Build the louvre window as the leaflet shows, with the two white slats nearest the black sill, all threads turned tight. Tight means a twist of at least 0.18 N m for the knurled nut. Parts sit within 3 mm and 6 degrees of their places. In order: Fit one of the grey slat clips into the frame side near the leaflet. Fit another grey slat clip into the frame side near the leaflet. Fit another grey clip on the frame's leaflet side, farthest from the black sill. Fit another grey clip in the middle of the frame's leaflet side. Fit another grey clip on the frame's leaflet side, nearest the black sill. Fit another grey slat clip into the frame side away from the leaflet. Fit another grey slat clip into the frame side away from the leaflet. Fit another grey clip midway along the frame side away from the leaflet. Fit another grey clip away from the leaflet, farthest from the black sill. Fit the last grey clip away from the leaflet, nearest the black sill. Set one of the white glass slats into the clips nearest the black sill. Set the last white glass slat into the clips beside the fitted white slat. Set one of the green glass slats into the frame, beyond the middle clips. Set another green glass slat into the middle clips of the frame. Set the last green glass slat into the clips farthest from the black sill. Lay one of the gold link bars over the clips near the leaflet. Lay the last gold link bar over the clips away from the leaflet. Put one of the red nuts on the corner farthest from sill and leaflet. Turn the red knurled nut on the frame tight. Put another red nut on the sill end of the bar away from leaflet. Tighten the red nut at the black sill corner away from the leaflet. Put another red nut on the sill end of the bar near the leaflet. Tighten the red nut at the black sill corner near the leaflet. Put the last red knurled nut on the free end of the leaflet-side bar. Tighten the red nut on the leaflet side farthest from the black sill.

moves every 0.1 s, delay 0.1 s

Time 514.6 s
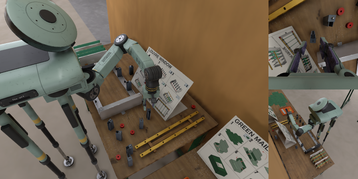C547 R525692393500600500401500488042e487639474

R500532500
R500526500500501500462
R500514500
R500505500
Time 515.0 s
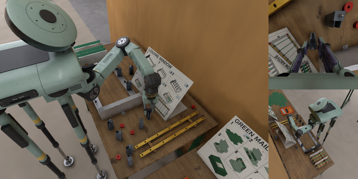C547 R525704393499600500400499491026e489644475

hold
hold
hold
R500498500
